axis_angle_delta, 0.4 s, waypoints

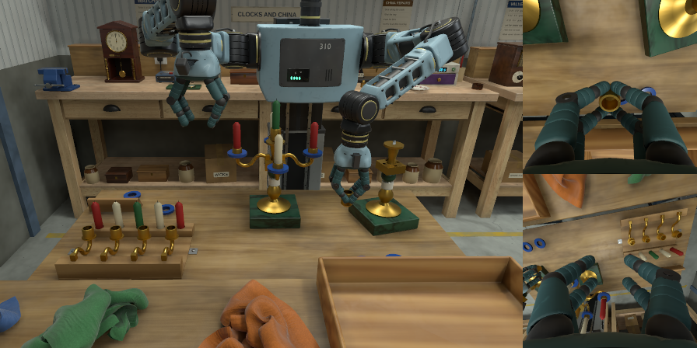R 534 -311 367, 0 0 -100, -21 -98 0, 38, tips 18 -27 131, 19 27 131, -19 27 131, -19 -26 131. L 476 35 149, 1 -1 -100, 11 99 -1, 0, tips 19 8 130, 19 -8 130, -19 -7 130, -19 5 130. Base. Camera 1268 -244 574, -91 7 -42, 8 100 1

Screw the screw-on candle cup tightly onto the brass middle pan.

right position: 0.0 0.0 0.0; rotation: -0.74 -0.67 0.00 0.1; index: 0.0 0.1 0.0; middle: 0.0 0.0 0.0; ring: 0.0 0.0 0.0
left position: -3.5 8.2 9.3; rotation: -0.01 0.24 0.97 4.7; gripper: 0.0; thumb: -0.1 -0.7 -0.3; index: 0.0 1.3 -0.6; middle: 0.0 1.2 -0.6; ring: 0.0 -1.3 -0.7
base: 0.0 0.0 0.0
